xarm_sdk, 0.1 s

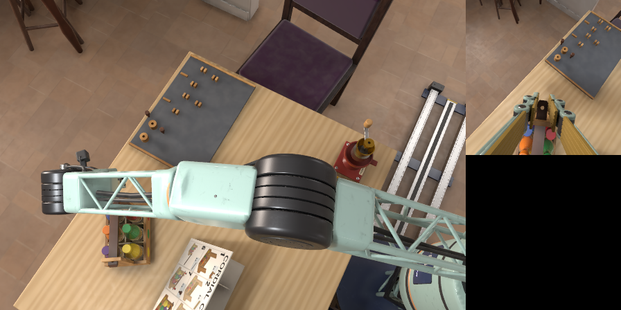R 1033 279 201, 18 -26 -95, -82 -57 0, 23. Base. Camera 585 357 1276, 17 -28 -94, -86 -51 0
arm.set_servo_cartesian([1032.9, 279.1, 201.3, -179.9, -18.4, -55.5])
arm.set_gripper_position(111)
base.move(0.0, 0.0, 0.0)

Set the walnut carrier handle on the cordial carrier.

arm.set_servo_cartesian([1027.1, 286.4, 201.3, -180.0, -18.2, -55.4])
arm.set_gripper_position(0)
base.move(0.0, -0.1, 0.0)
